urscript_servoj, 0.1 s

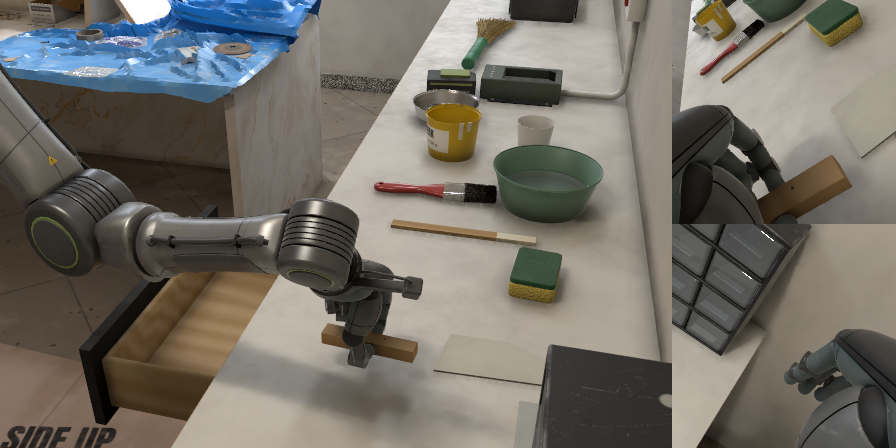R joints 29 49 100 44 -88 15, 688 -496 1124, 0 0 -100, 100 0 0, 114, tips 18 -13 147, 25 124 148, 5 125 149, -15 125 145, -33 123 122. L joints 37 0 71 -35 -106 88, 707 276 913, 2 -1 -100, -5 -100 0, 9, tips 21 -37 127, 22 -73 130, 8 -54 75, -12 -51 67, -26 -50 61. Torso joints 888. Camera 879 -454 1526, -24 83 -50, 96 27 -1
servoj([0.5067, 0.8505, 1.7392, 0.7758, -1.5285, 0.2616]) # right
rq_move(0) # right
set_thumb([0.018, -0.013, 0.147]) # right
set_index([0.025, 0.124, 0.148]) # right
set_middle([0.005, 0.125, 0.149]) # right
set_ring([-0.015, 0.125, 0.145]) # right
set_little([-0.033, 0.123, 0.122]) # right
servoj([0.6374, -0.0073, 1.2388, -0.6102, -1.8537, 1.5393]) # left
rq_move(236) # left
set_thumb([0.021, -0.037, 0.127]) # left
set_index([0.022, -0.073, 0.130]) # left
set_middle([0.008, -0.054, 0.075]) # left
set_ring([-0.012, -0.051, 0.067]) # left
set_little([-0.026, -0.050, 0.061]) # left
set_torso([0.888])

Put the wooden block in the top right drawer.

servoj([0.5063, 0.8506, 1.7404, 0.7753, -1.5286, 0.2623]) # right
servoj([0.4838, -0.0149, 1.5330, -0.6315, -1.8410, 1.2735]) # left
rq_move(255) # left
set_thumb([0.021, -0.045, 0.124]) # left
set_index([0.023, -0.064, 0.126]) # left
set_ring([-0.013, -0.051, 0.067]) # left
set_little([-0.026, -0.050, 0.060]) # left
